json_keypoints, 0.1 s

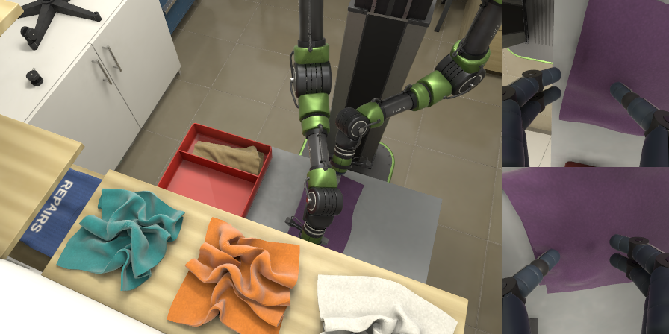R 608 -2 46, -11 2 -99, -99 11 12, 54, tips 0 -37 146, 12 34 146, -12 34 147. L 350 1 47, -11 -3 -99, 99 7 -11, 53, tips 0 36 146, 12 -34 147, -12 -34 147. Base. Camera 968 38 1183, -42 -24 -88, -38 92 -8
{"right": {"points": [621.7, -5.0, 165.6, 644.4, -6.7, 42.1, 571.6, 1.8, 50.7], "thumb": [0.0, -36.8, 145.6], "index": [11.5, 34.0, 146.4], "middle": [-11.5, 34.2, 146.5]}, "left": {"points": [363.3, 4.4, 166.2, 385.9, 3.6, 42.8, 313.6, -1.6, 51.2], "thumb": [0.0, 36.0, 145.6], "index": [11.5, -33.9, 146.7], "middle": [-11.5, -34.2, 146.5]}, "base": [0.0, 0.0, 0.000]}

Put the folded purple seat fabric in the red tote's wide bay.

{"right": {"points": [610.1, -41.4, 169.8, 636.5, -38.2, 47.1, 563.2, -32.6, 53.7], "thumb": [0.0, -36.8, 145.5], "index": [11.5, 34.7, 146.1], "middle": [-11.5, 34.9, 146.2]}, "left": {"points": [381.7, 42.0, 170.5, 409.2, 37.2, 48.1, 335.7, 33.5, 54.0], "thumb": [0.0, 36.9, 145.5], "index": [11.5, -34.6, 146.7], "middle": [-11.5, -34.9, 146.5]}, "base": [0.1, 0.0, 0.000]}
